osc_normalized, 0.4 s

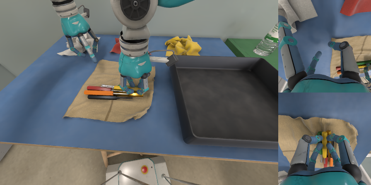R 367 -34 27, -1 0 -100, -50 87 1, 18, tips 0 -16 122, 16 0 123, 0 16 123, -16 0 122. L 565 130 46, -1 -9 -100, 42 -90 8, 28, tips 0 21 123, 96 0 109, 0 -21 123, -96 0 109. Base. Head -9 52. Camera 151 -11 278, 61 -9 -79, -15 -99 0

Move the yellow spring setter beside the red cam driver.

[0.000, 0.000, 0.000, 0.000, 0.000, 0.000, 0.60, 0.000, -0.009, 0.001, 0.010, 0.000, 0.002, 0.000, 0.011, 0.002, -0.010, 0.000, 0.001, 0.000, 0.000, 0.000, 0.000, 0.000, 0.000, 0.56, 0.000, 0.000, 0.000, 0.000, 0.000, 0.000, 0.000, 0.000, 0.000, 0.000, 0.000, 0.000, 0.000, 0.000, 0.000, 0.000, 0.000]
